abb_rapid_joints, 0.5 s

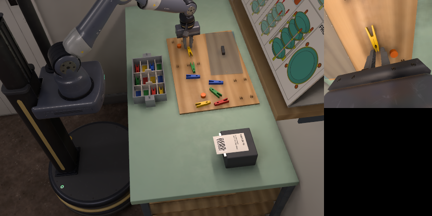R joints -22 58 60 0 62 -73, 597 216 864, 0 1 -100, -100 -8 -1, 17. Torso joints 494. Base. Camera 458 -1029 1922, -1 63 -77, 99 -8 -8
MoveAbsJ [-21.7,57.5,59.9,0.3,62.1,-73.1], vmax, fine, tool0;
g_MoveTo 17.4;
Set_torso [493.7];
Set_base [0.0,0.0,0.0];

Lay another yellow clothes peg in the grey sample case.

MoveAbsJ [-21.7,57.5,60.0,0.4,62.0,-73.6], vmax, fine, tool0;
g_MoveTo 9.9;
Set_base [0.0,-0.2,0.0];
